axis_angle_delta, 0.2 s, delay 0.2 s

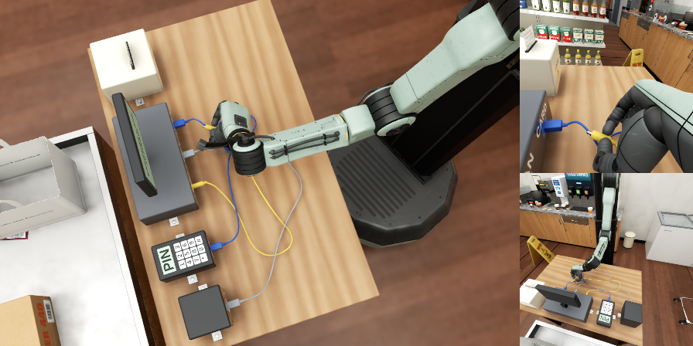R 528 -350 70, 29 -34 -90, -77 -63 -1, 1, tips 22 39 129, 25 64 132, 8 54 76, -14 51 67. Base. Camera 751 93 1423, -17 -19 -97, -76 65 0

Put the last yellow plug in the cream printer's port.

position: -1.9 -10.2 0.8; rotation: -0.04 -0.01 1.00 13.2; gripper: 0.0; thumb: 0.3 2.6 -1.5; index: 0.6 -2.5 -2.0; middle: 0.0 0.0 0.0; ring: 0.0 -0.1 0.0
base: 0.0 0.0 0.0
